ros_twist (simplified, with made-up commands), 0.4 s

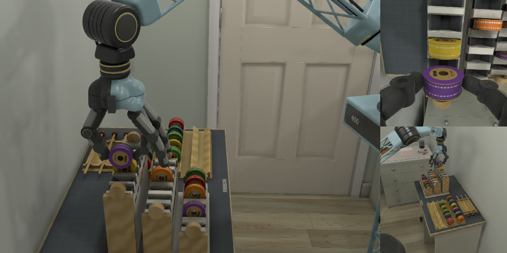R 801 46 236, 0 -1 -100, -97 26 0, 47, tips 0 -37 176, 30 95 176, 0 33 178, -30 94 176. Base. Camera 853 929 727, -20 -87 -44, -97 22 0

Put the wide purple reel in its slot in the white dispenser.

twist: {linear: {x: 0.001, y: 0.001, z: -0.029}, angular: {x: 0.00, y: 0.00, z: 0.00}}
gripper: {position: 0.031}
thumb: {thumb_x: 0.000, thumb_y: 0.000, thumb_z: 0.000}
index: {index_x: 0.000, index_y: 0.000, index_z: 0.000}
middle: {middle_x: 0.000, middle_y: 0.000, middle_z: 0.000}
ring: {ring_x: 0.000, ring_y: 0.000, ring_z: 0.000}
cmd_vel: {linear: {x: 0.000, y: 0.000}, angular: {z: 0.000}}
